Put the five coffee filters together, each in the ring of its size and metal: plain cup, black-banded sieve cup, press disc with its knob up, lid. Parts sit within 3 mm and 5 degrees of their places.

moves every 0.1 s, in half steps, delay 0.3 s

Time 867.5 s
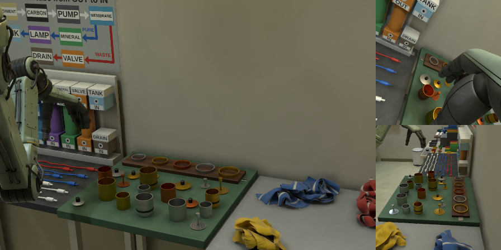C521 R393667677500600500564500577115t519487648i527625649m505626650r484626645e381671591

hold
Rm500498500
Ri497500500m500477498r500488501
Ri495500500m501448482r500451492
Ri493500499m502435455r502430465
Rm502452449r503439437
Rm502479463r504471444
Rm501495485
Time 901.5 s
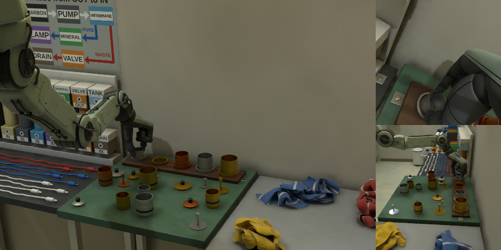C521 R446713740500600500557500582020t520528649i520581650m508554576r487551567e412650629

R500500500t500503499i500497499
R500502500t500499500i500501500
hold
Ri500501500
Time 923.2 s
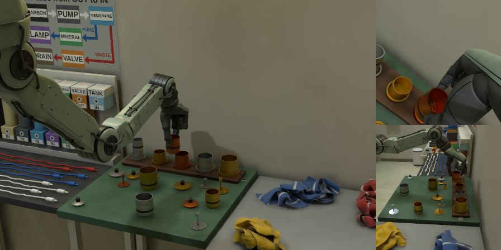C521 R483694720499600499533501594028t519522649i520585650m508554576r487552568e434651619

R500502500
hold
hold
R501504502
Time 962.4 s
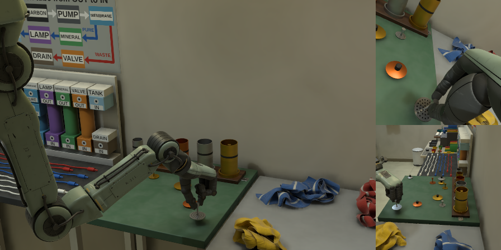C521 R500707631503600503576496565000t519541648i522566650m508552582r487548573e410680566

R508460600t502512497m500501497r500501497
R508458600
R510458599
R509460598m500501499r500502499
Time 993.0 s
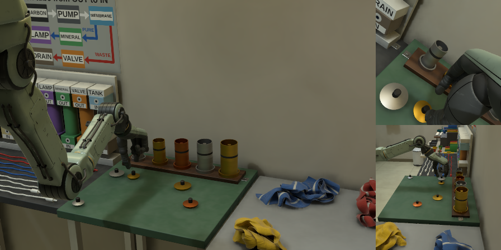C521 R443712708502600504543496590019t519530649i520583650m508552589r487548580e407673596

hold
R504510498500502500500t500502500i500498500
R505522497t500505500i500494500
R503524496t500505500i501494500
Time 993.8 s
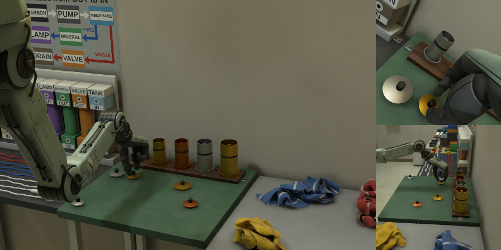C521 R444718707502600504544496590011t519535649i521577650m508552589r487548580e407674595

Rt500504500i501494500
Rt500505500i501494500
Rt500501500i500498500
Rt500505498i500494498m500500499r500500499
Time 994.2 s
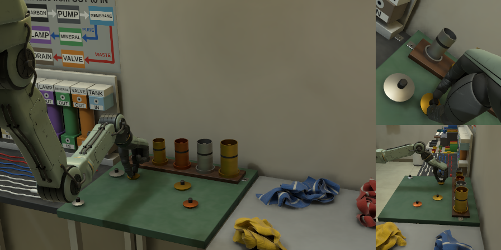C521 R444719708502600504544496590003t520539649i521570651m508552589r487548580e407674595

R500500500t501510497i502490496m500500496r500500496
R500490500t501513496i502487495
R500474500t502513496m500500496r500500496
R501450502t502514496m500500496r500500496
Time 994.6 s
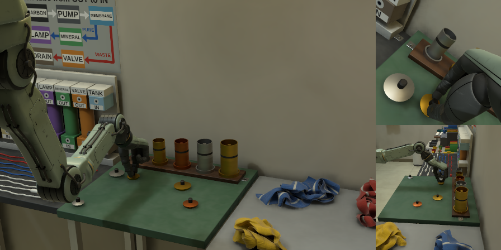C521 R444719708502600504544496590001t519540649i522568650m508552588r487548579e407674595

R504428503
R513416514m500500496r500500497
R526416527m500500496r500501497
R544428545
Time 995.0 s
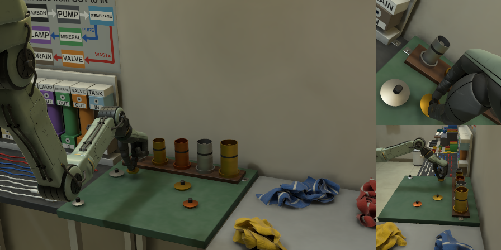C521 R444709708502600504544496590000t519541648i522568650m508553583r487548573e408673597

R559442558t503513496m500500497r500501497
R566458564m500501497
R562472561r500501498
R554488552
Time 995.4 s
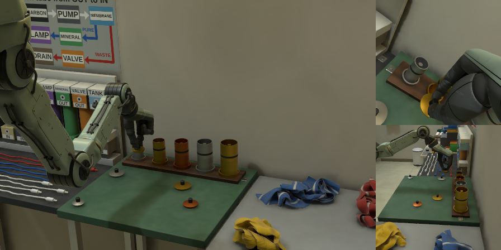C521 R453693717502600504544496590001t519541648i522568650m508553579r487549570e414665610

R541502540
R525512524m500500499r500502499
R509516509
R501512502
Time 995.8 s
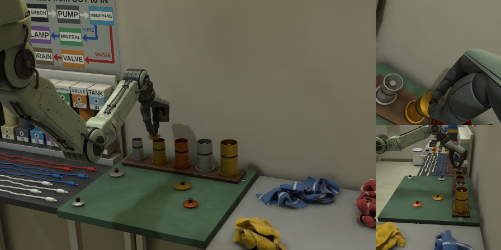C521 R465690729501600503544497590001t519541648i522568650m508554577r487550568e422654621

hold
hold
R501504502
R504506503
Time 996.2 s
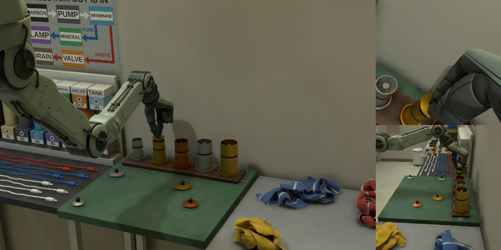C521 R466692730502600503544496590001t519541648i522568650m508554576r487552567e423653621

R503508501
R500510500
R500510500
R500506500
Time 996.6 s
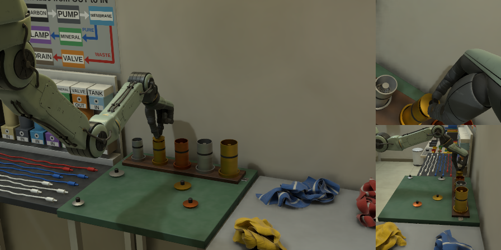C521 R467693730502600504544496590001t519541648i522568650m508554576r487552567e423653621

R500504500
hold
hold
hold
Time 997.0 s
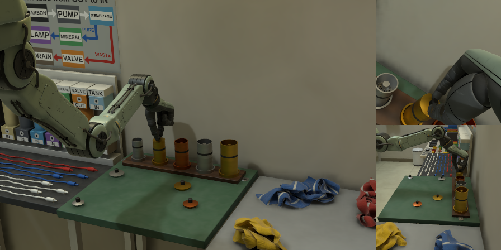C521 R467695730502600504544496590001t519541648i522568650m508554576r487552567e423654621

Rt502507498i501494498
R500502500t500499500i500499500
Ri500501500
hold
Rt500499500i500501500
R500500500i500501500
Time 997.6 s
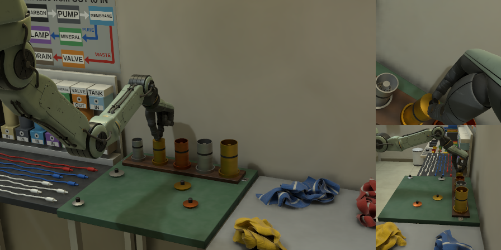C521 R467695730502600504544496590003t519539649i522569650m508554576r487552567e423654621

R500490500t500495500i499505500m500500501r500500501
R499478498t500491500i498511499m500500502r500498505
R491464491t500491500i498512500m500499508r500497508
R482460480500498500500m500499505r500497508
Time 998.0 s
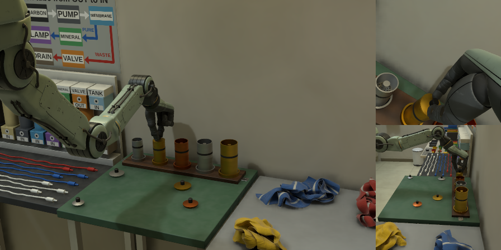C521 R467694730502600504544496590006t519537649i522571650m508554576r487552568e423654621

R465474464500496500500t501498500m500499509r500499506
R450494446498496501500t501500500r500500504
R440512435498494501500m500500506r500500503
R433526430498494501500
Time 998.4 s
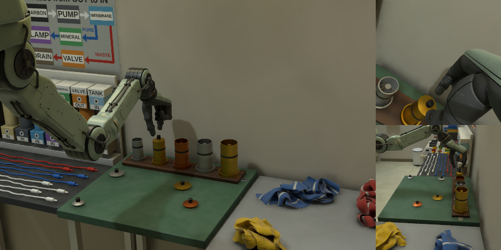C521 R462687726502600504543495590019t519529649i520583650m508552583r487549577e420657618

R432532428498494501500m500500502
R434534427498494501500
R433534430498494501500
R433534430498494501500
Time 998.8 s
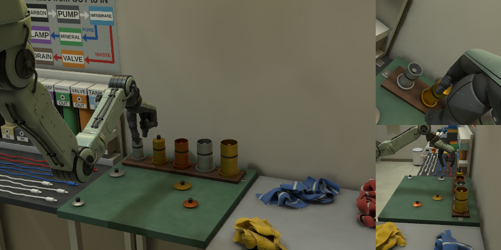C521 R448691711502600504539495592019t520529649i520583650m508552589r487549579e412669604

R432532428499494503500
R432534428499494503500
R433534430498494501500
R435534429
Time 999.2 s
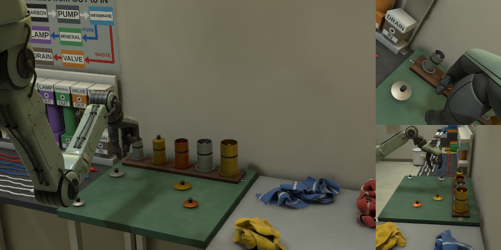C521 R433698695502600505535495594019t520529649i520583650m508552589r487549580e404677587

R435532429498496501500
R433532430498494501500
R437530433498494501500
R441528437499494503500
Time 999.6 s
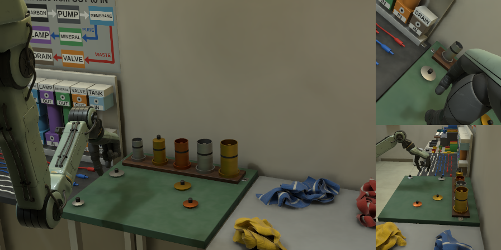C521 R419706679502600504532495595019t520529649i520583650m508552589r487549580e397681568

R453524449
R463518460500496500500
R474512473
R485508483
